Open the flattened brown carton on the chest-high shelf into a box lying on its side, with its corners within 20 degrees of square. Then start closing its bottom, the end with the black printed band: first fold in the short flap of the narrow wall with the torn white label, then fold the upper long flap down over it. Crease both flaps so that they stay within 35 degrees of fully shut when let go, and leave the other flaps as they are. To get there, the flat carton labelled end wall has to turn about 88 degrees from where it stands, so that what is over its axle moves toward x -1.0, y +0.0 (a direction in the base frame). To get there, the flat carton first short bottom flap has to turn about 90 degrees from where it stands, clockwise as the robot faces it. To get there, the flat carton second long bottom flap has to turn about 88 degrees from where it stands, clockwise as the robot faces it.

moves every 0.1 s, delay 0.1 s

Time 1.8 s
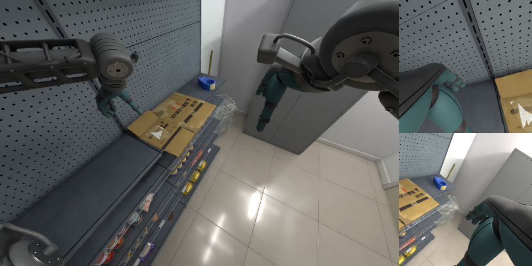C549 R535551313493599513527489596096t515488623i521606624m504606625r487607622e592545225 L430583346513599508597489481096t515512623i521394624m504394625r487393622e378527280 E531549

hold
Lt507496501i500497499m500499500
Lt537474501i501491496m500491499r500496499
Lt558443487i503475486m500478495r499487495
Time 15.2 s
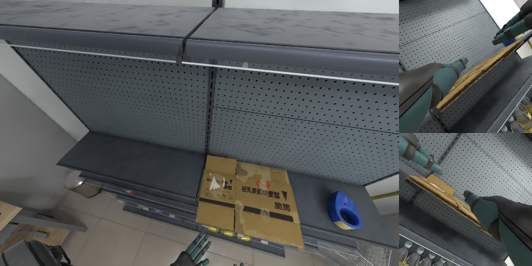C549 R529695221520580557526440575028t555604574i526641600m505654602r483645598e576625123 L496694244545579542442562446028t556396574i527360601m505346602r483358601e380637235 E531549

B508464562
B506468556
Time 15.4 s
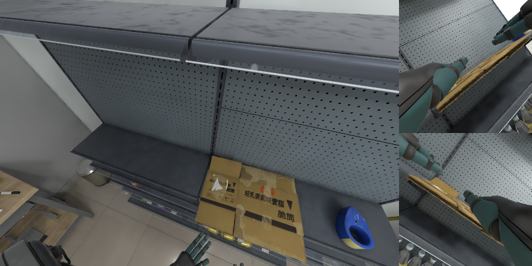C549 R529695221520580557526440575028t555604574i526641600m505654602r483645598e575625123 L496694244545579542442562446028t556396574i527360601m505346602r483358601e380636235 E531549

B504472550
B502476545
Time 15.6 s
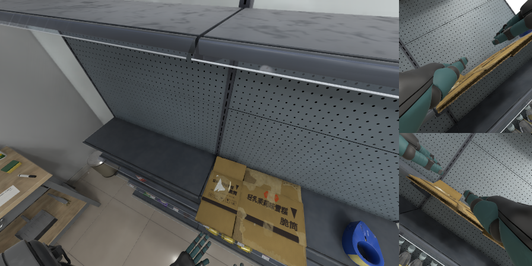C549 R529695221520580557526440575028t555604574i526641600m505654602r483645598e574625123 L496694244545579542442562446028t556396574i527360601m505346602r483358601e379637236 E531549

B501479539
B501483532
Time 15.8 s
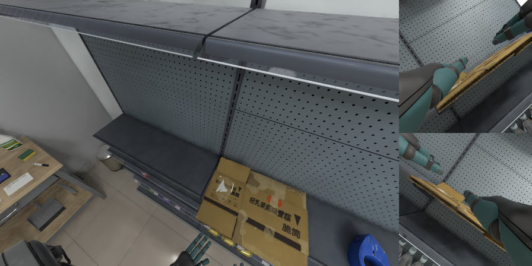C549 R529695221520580557526440575028t555604574i526641600m505654602r483645598e574625122 L496694244545579542442562446028t556396574i527360601m505346602r483358601e379636236 E531549

B501487525
B500491519
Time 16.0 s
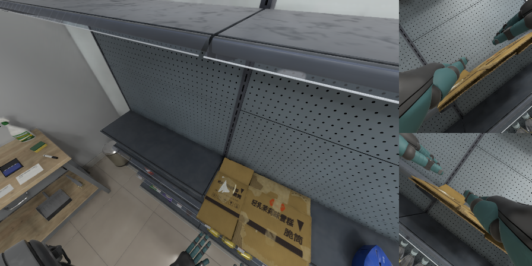C549 R529695221520580557526440575028t555604574i526641600m505654602r483645598e573625122 L496694244545579542442562446028t556396574i527360601m505346602r483358601e379636237 E531549

B499494512
hold
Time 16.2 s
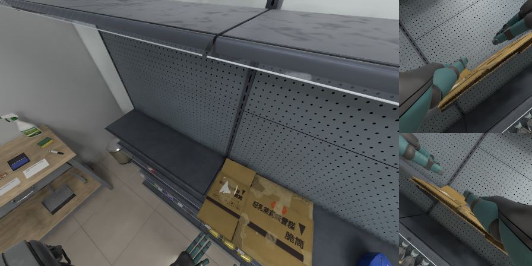C549 R529695221520580557526440575028t555604574i526641600m505654602r483645598e572625122 L496694244545579542442562446028t556396574i527360601m505346602r483358601e379636237 E531549

hold
hold
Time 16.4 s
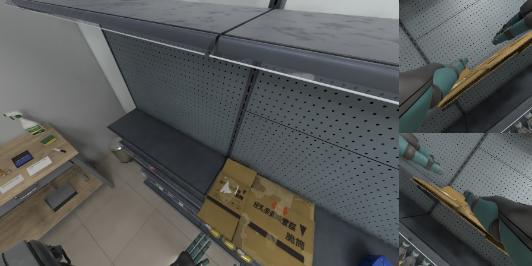C549 R529695221520580557526440575028t555604574i526641600m505654602r483645598e572625122 L496694244545579542442562446028t556396574i527360601m505346602r483358601e379636238 E531549

hold
hold
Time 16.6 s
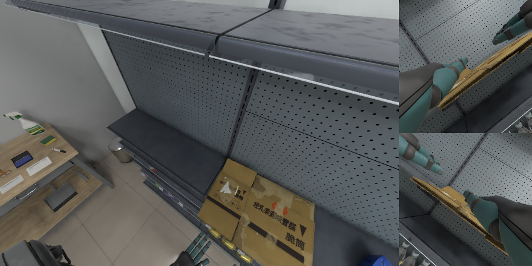C549 R529695221520580557526440575028t555604574i526641600m505654602r483645598e572625122 L496694244545579542442562446028t556396574i527360601m505346602r483358601e379636238 E531549

E491505
E467520
E435541
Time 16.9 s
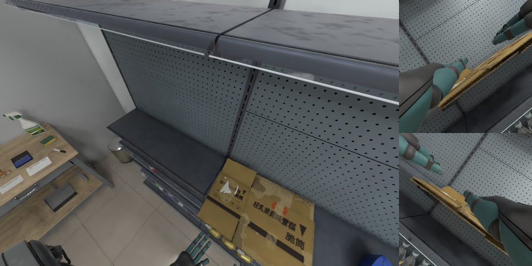C550 R529694221519580557525440576028t555604574i526641600m505654602r483645598e574625123 L495694244545579542443562446028t556396574i527360601m505346602r483358601e379636236 E530550

E407558
E396565
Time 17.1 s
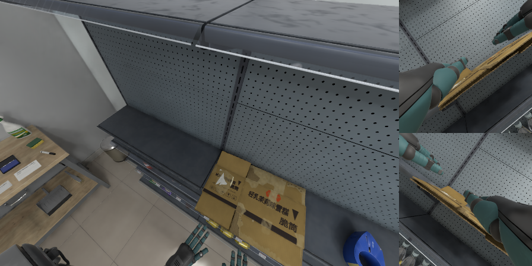C555 R530693227511580559515440578028t555604574i526641600m505654602r483645598e588623135 L494692245539579548451562438028t556396574i527360601m505346602r483358601e379635221 E522555

E407558
E437540
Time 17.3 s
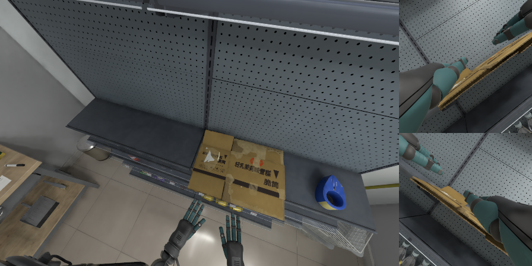C563 R530690236498580560497440580028t555604574i526641600m505654602r483645598e607621160 L491690246527579556466562429028t556396574i527360601m505346602r483358601e385632197 E509563

hold
hold
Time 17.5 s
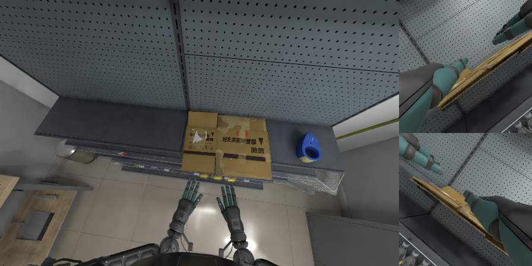C568 R530689242489580559486440579028t555604574i526641600m505654602r483645598e616620177 L489688246519579559476562425028t556396574i527360601m505346602r483358601e391631183 E502568

hold
hold
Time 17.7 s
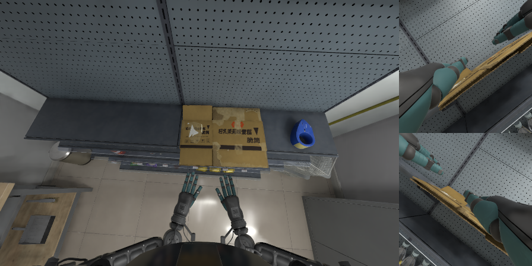C569 R530689243488580559484440578028t555604574i526641600m505654602r483645598e617619180 L489688246518579559478562424028t556396574i527360601m505346602r483358601e392631181 E500569

hold
hold
R501511499496500499500 L506505516495499502500
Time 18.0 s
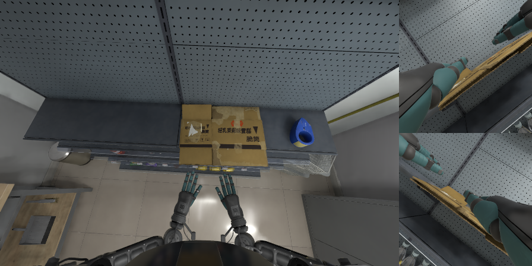C569 R530689243488580559484440578028t555604574i526641600m505654602r483645598e618619180 L489688246517579559478562424028t556396574i527360601m505346602r483358601e392631180 E500569

R502522498491500498500 L511510531490499503500
R502525502490500498500 L512511533488499503500
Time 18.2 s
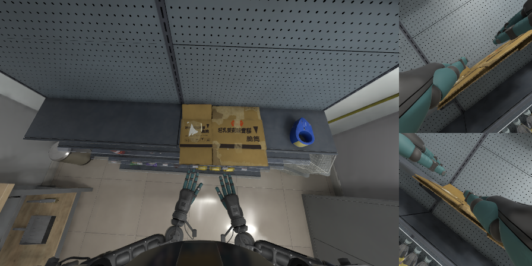C569 R530693242489583554483445581028t555604574i526641600m505654602r483645598e617620180 L491690252515583554478556420028t556396574i527360601m505346602r483358601e396633181 E500569

R501522504491500498500 L508513521489499503500
R501518506492500499500 L504516509489499503500
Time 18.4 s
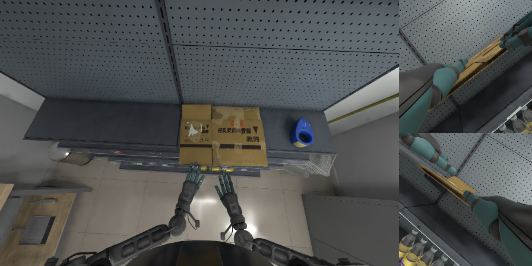C569 R530698243490587549482450585028t555604574i526641600m505654602r483645598e616621181 L493693256513587547477549416028t556396574i527360601m505346602r483358601e399636182 E500569

R502514509494500499500 L502517503490499503500
R501509513496501499500 L500516500491499502500
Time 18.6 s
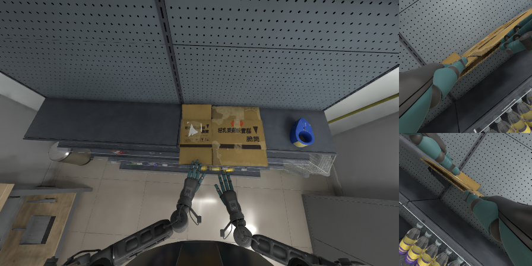C569 R531701244490589545482454587028t555604574i526641600m505654602r483645598e616622182 L493697257511591540477542412028t556396574i527359601m505346602r483358601e401637183 E500569

R501504515 L500513499493499501500
R500501520499500500500 L499508499i500497496
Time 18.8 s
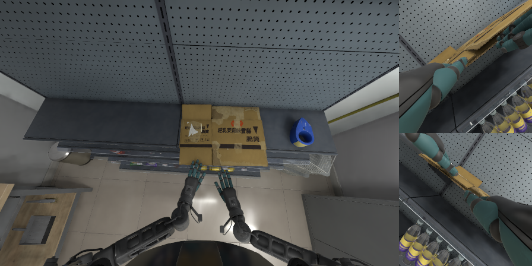C569 R531703247491590543482456588028t555604574i526641600m505654602r483645598e615623182 L493700257509593536477537410028t556396574i527359601m505346602r483358601e402637183 E500569

R500499524
R499497527 L500501498r499497496
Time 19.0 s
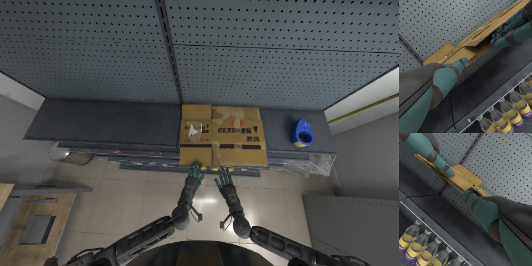C569 R531703252491590543482456588029t555604574i526641600m505654602r483645598e615624184 L493700257509593535477536410028t556396574i526359600m505346602r483357601e402637183 E500569

R499496527 L500500496
R500495527m500501499 L500498490501500500500r498497495
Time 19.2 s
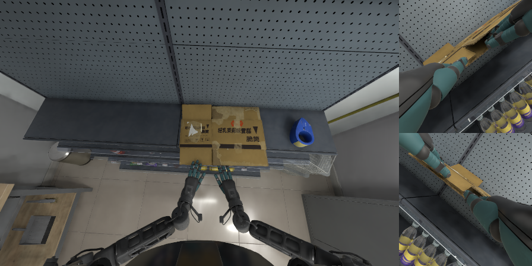C569 R531702259491590543482456588028t555604574i526641600m505654602r483645598e614625186 L493700255509593535477536410028t556396574i526359600m505346602r483357600e402637183 E500569

R500495526 L500497485502500500500r499497496
R500494523m499501498 L500497483503500500500
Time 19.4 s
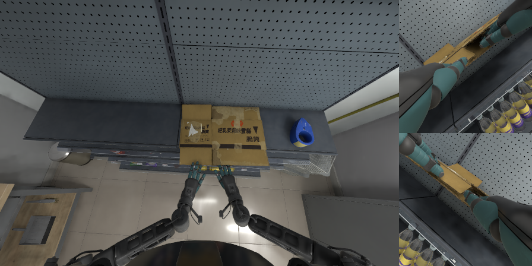C569 R531701263491590543482457588029t555604574i526641600m505654601r483645598e614626188 L493700253509593536477537410028t556396574i526359600m505346602r482357600e402636181 E500569

R500493522m499500499 L500498486504500499500r500498497
R500493520499500500500 L501500492503500499500
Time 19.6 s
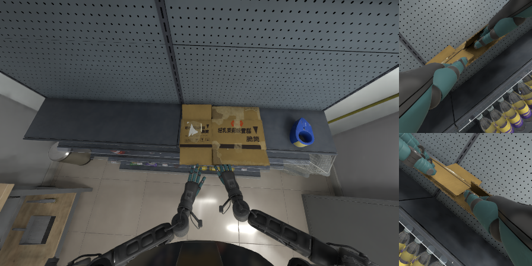C569 R531700268491590543482457588029t555604574i527641600m504654601r483645598e614627190 L493699250510592539477540411028t556396574i526359600m505346602r482357600e401636179 E500569

R500493519498500500500m500499500e501502513 L502502497503500499500
R500494521 L503502501503500498500
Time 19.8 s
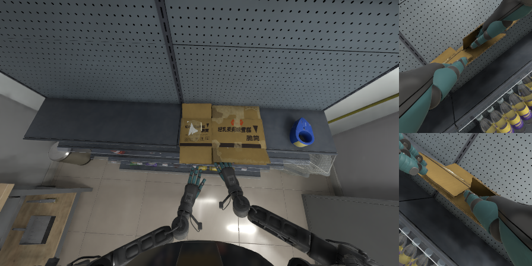C569 R531698272491591541482458589028t555604574i527642600m504653602r483645598e614627192 L494699249510591541477542412028t556396574i526359600m505346602r482358601e401636179 E500569

R500497521498501499500m500499501 L503503501502500497500
R498498521i500500499m500501499 L504503501502500497500
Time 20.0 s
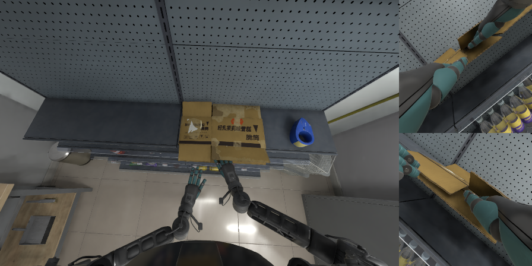C569 R531698276492591540482459589028t555604574i527642600m504652603r483645598e613628195 L494700249512590542478544413028t556396574i526359600m505346602r482358601e402636179 E500569

R498497521497502500500 L505503500
R499495520495502500500 L505505500501500498500
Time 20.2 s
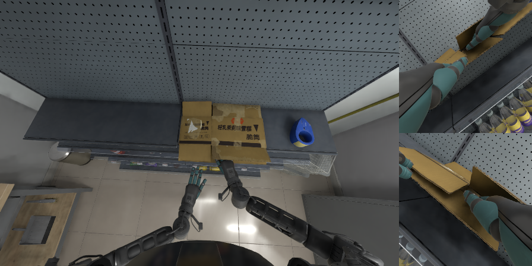C569 R530697281493592538483461591027t555604574i527641601m505651603r483645598e612629197 L496701249514589543479545413028t556396574i526359600m505346602r482358601e402636180 E500569

R499494519494502499500i500503497 L505505501501500497500
R498493517492501498500i500503496
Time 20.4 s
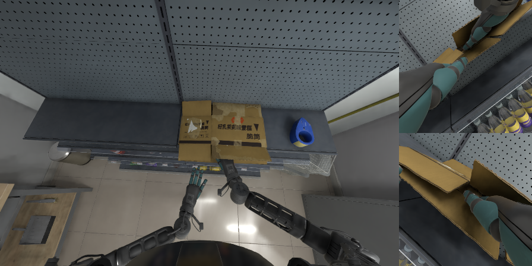C569 R530696284493593535484464592027t555604574i527641601m505652603r483645598e612630200 L496702249515589544480546414028t556396574i526359600m505346602r482358601e403637180 E500569

R498493512490501498500m499502499 L501501500
R498494507490501498500i500503495m499502499
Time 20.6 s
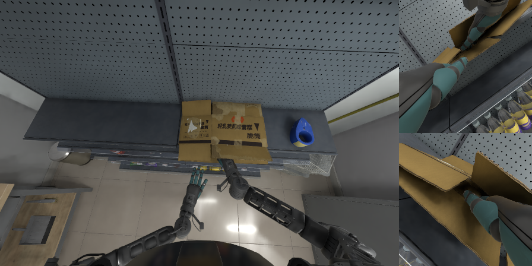C569 R530695286495596529484471594028t555604574i527641600m504653602r483645598e612631203 L497702250516588544480547414028t556396574i526359600m505346602r482358601e403637180 E500569

R498496502491501499500i500502497
R498499499492501499500i500499500
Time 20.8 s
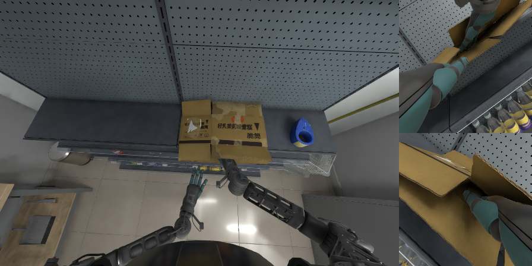C569 R529694287496597523484477596029t555604574i526642599m504654601r483645598e611631206 L497702249516588544480547414028t556396574i526359600m505346602r482358601e403637180 E500569

R499501499492501499500i501502498m500501498
R499503499494501499500i501502497 L500500500
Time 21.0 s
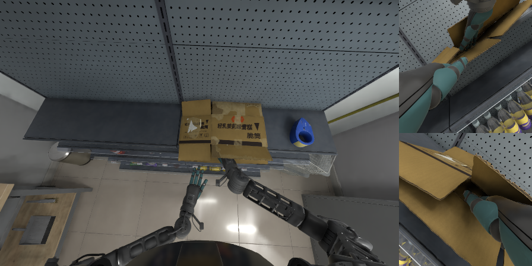C569 R529694286497598518485481597030t555604574i526643598m503655600r483645598e611631207 L497702249516588544480547414028t556396574i526359600m505346602r482358601e403637180 E500569

Rm501501499
Ri501501498m501497503
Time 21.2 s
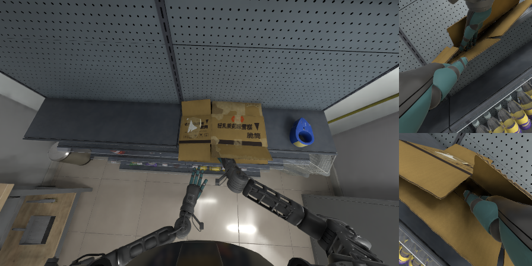C569 R529694286497598517485482597031t555604574i526644597m504657598r482646596e611631207 L497702249516588544480546414028t556396574i526359600m505346602r482358601e403637180 E500569

Ri501500499r500499501
Ri502501498m501498503
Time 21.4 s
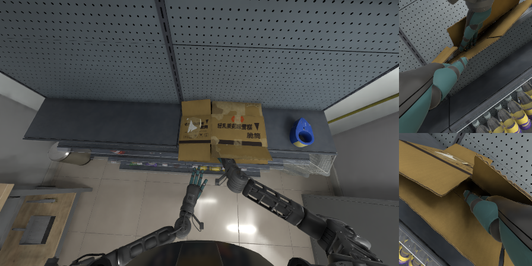C569 R529694286497598517485482597031t555604574i526644597m504656599r483646597e611631207 L497702249516588544480546414028t556396574i526359600m505346602r482358601e403637180 E500569

Ri502501497m501496505
Ri502500498r499500500 L500499502500500499500
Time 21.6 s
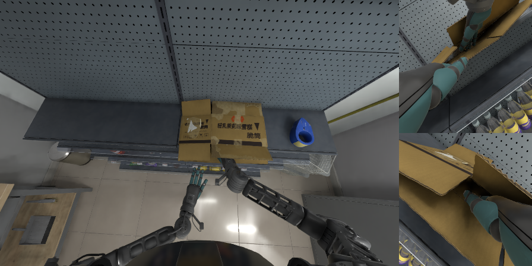C569 R529694286497598517485482597031t555604574i526644597m504656599r483646597e611631207 L497702249516588544480547414028t556396574i526359600m505346602r482358601e403637180 E500569

Ri502501497m501497503r499499500 L498496508498502498500
Ri502502495m501496504 L496493515496503496500
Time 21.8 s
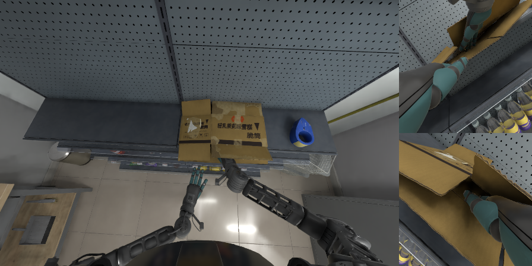C569 R529694286497598517485482597030t555604574i527643597m504656599r482646597e611631207 L497701251518589543480546413028t556396574i526359600m505346602r482358601e403637181 E500569

Ri502503494m501495506r500499501 L496493521e491500513
R500503499i502504493m501494506 L499494524498501498500
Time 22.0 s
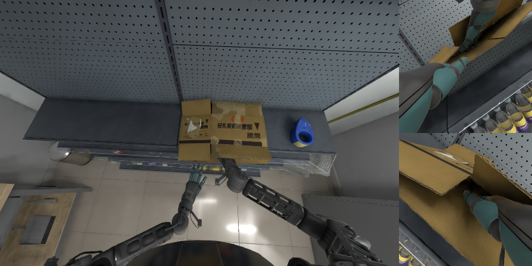C569 R529694287497598517486482597031t555604574i528645596m504656599r482645596e611631207 L496700256521589540480544413028t556396574i526359600m505346602r482358601e401637183 E500569

Ri501504492m501494507r500500501 L501495529
Ri500503494m501493507r500499501 L501496533
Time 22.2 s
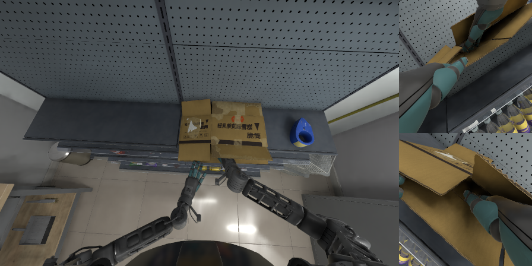C569 R529694287497598517486483597031t555604574i528646594m504655599r482645597e611631207 L496699260521589539479543412028t556396574i526359600m505347602r482358601e401638186 E500569

Ri499501499m501494507 L502496536
Ri499500501 L503496538499499499500m499500500
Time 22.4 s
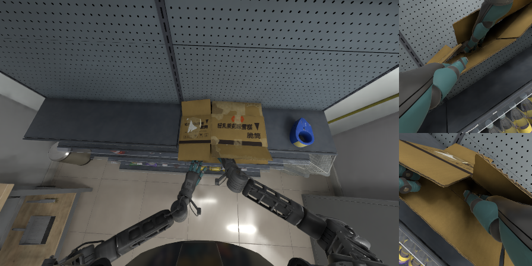C569 R529694287497598517486483597031t555604574i528646594m504655600r482645597e611631207 L497698268521589539479543412028t556396574i526359600m505347602r482358601e402639190 E500569

Rm501494507r501499501 L504495538498499498500e507507524
Rm501493508 L504493537498498497500e506506525
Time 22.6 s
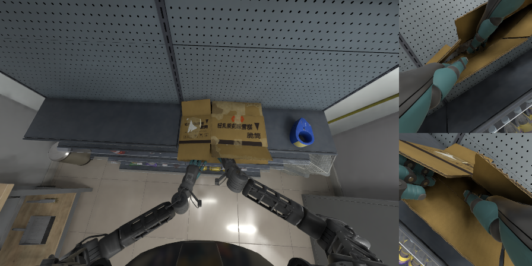C569 R529694287497598517486483597031t555604574i527646594m504655600r482645597e611631207 L498698276522590538481543412028t556396574i526359600m504347602r482358601e404641194 E500569

Ri500498502r501499502 L503492534497498495500
Rm501492509 L502491528496498493500
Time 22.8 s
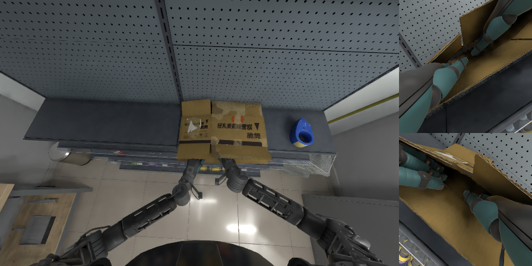C569 R529694287497598517486482597031t555604574i527645595m504655600r483645597e611631207 L499696283524590537483541410028t556396574i526359600m504347603r482358601e405642199 E500569

Ri500498502 L501487520497498492500m500499499
Rr500499501 L501484512498497491500
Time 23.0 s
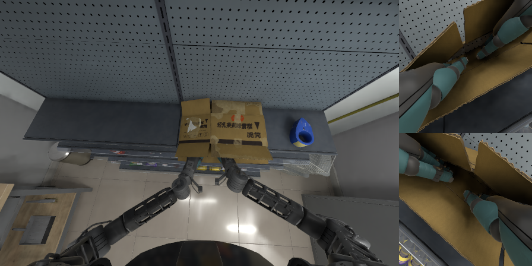C569 R529694287497598517486482597030t555604574i527644596m504654601r483645598e611631207 L499694287529589535487540409027t556396574i526359600m504348604r482358601e405642202 E500569

Rr500499501 L502479505498495489500
Rm500492509 L503474503498493488500m500498497
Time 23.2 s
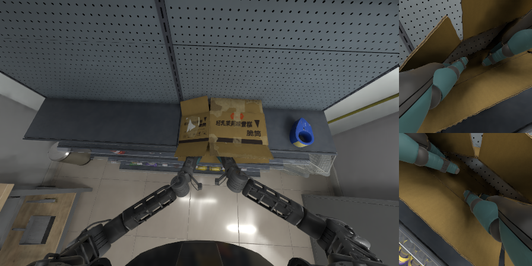C569 R529694287497598518486482597030t555604574i527643597m504654601r483644598e611631207 L500690288534587534493539408027t556396574i526359600m504348604r482358601e405642201 E500569

Rr500499500 L501471501499492487500
Rr500500499 L498470501499492486500
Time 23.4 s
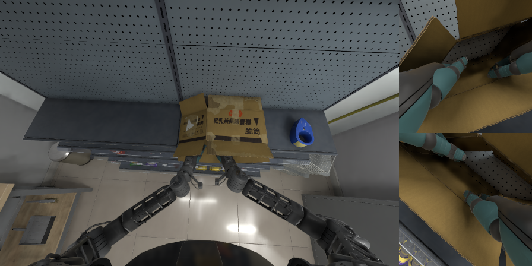C569 R529694287497598518485482597030t555604574i527643597m504654602r483644598e611631207 L501684289541584536502538408028t556396574i526359600m504348603r482358601e406642198 E500569

Rm501493507r500500499 L495471500499492486500m500498497e497498488
Rm501493507 L492472502500491487500e497498488
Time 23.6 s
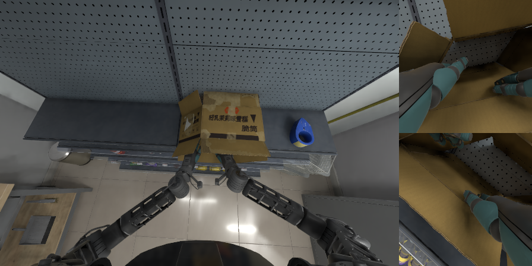C569 R529694287497598518485482597030t555604574i527643597m504654601r483644598e611631207 L500678289547580537511536408028t556396574i526359600m504347602r482358601e405642196 E500569

Rr500501500 L488475503501491489500
Rm501491509 L485479503501492492500m500499499
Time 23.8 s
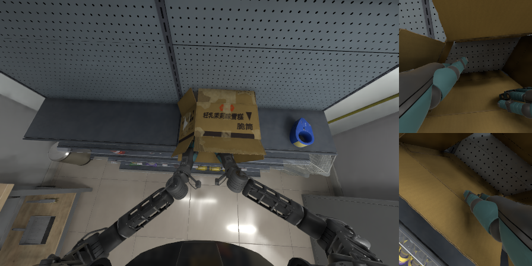C569 R529693287497598517485482597030t555604574i527643597m504654601r482645597e611631207 L498672290551576541520536409028t556396574i526359600m504346601r482358601e405641193 E500569

L484484503501493496500
L484488503501493499500
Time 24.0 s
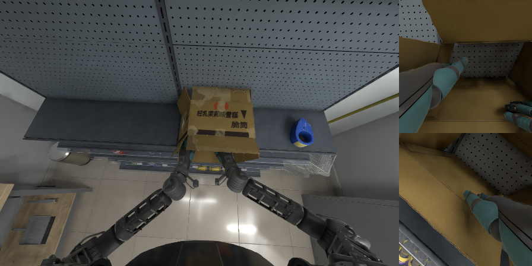C569 R529693287497598517485482597029t555604574i527643597m504654601r482645597e611631207 L495668291552574544526535410029t556396574i526359600m504346600r483359602e404641191 E500569

L486491503500494500500m500501501r500496495
L488494502500496501500r500496494
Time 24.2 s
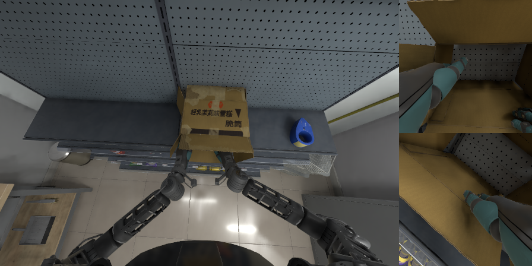C569 R529693287497598518485482597029t555604574i527643597m504654602r482645598e611631207 L492666292550574546530535411029t556396574i526359600m504346601r483359602e404640190 E500569

L491496502501497501500m500501501r499496494
L493498500r499495493
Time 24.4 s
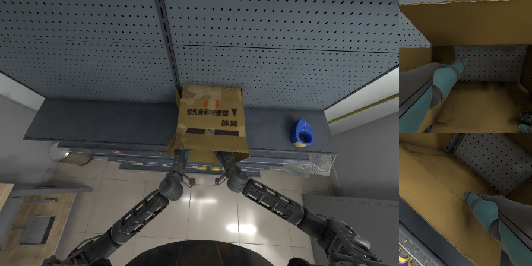C569 R529693287497598518485482597029t555604574i527643597m504654602r482645598e611631207 L490665292548574547531536412028t556396574i526359600m504347601r483358601e404640189 E500569

L496499500500498500500r499495493
L498500500500499500500r498495492
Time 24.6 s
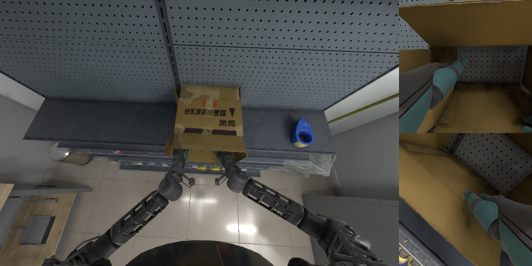C569 R529693287497598518485482597029t555604574i527643597m504654602r482645598e611631207 L489665292548574548532536413028t556396574i526359600m504347601r483357600e404640189 E500569

Lr498496492
Lr498496492
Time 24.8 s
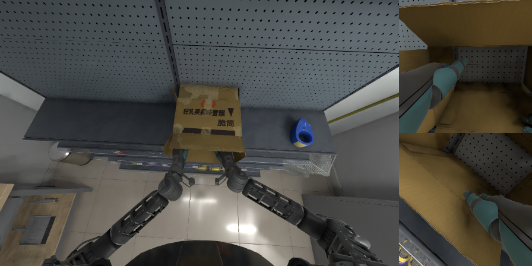C569 R529693287497598518485482597029t555604574i527643597m505654602r482645598e611631207 L489665292548574548532536413028t556396574i526359600m504347601r483355598e404640189 E500569

Rm500491509 Lr498497492
Lr498497494
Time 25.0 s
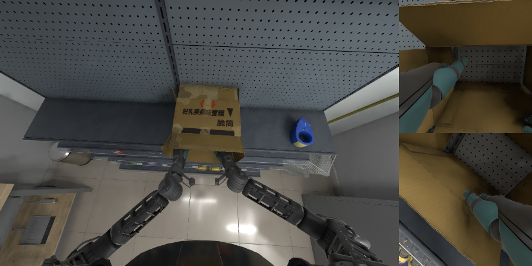C569 R529693287497598518485482597029t555604574i527643597m506653602r482645598e611631207 L489665292548574548532536412028t556396574i526359600m504347601r484356596e404640189 E500569

Lr497497494
hold
L498502493500500502500r496496496
